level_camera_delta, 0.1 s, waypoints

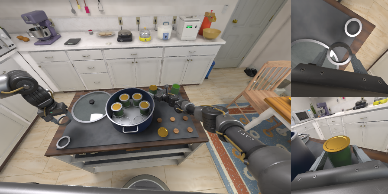R 63 615 638, -66 23 72, 74 0 68, 81. L -485 552 328, 0 100 1, -95 0 -31, 72. Camera 687, 0 73 68, 100 0 0

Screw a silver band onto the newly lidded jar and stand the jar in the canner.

R501501500501500501500 L530455504499474500490
